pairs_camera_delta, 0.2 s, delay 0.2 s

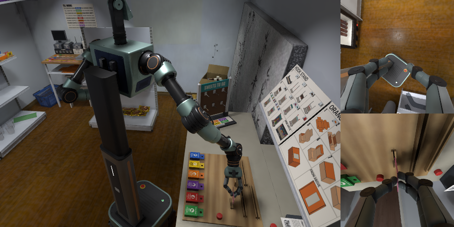R 329 417 1144, 2 100 6, 98 -1 -18, 0, tips 0 -7 145, 12 6 146, -12 7 146. L -466 44 1618, -29 88 37, 11 -35 93, 39, tips 0 29 146, 12 -28 146, -12 -28 147. Base. Camera 1878, -3 -84 -55

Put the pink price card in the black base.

R: position x=+6 y=-11 z=+13 rotation rx=+0.2 ry=-4.8 rz=-0.8 thumb thumb_x=+0 thumb_y=+14 thumb_z=-8 index index_x=+0 index_y=-11 index_z=-5 middle middle_x=+0 middle_y=-12 middle_z=-6 | L: position x=+0 y=+0 z=+0 grip=+1 thumb thumb_x=+0 thumb_y=+0 thumb_z=+0 index index_x=+0 index_y=+0 index_z=+0 middle middle_x=+0 middle_y=+0 middle_z=+0 | base forward=+0 left=+0 turn_left=+0.0
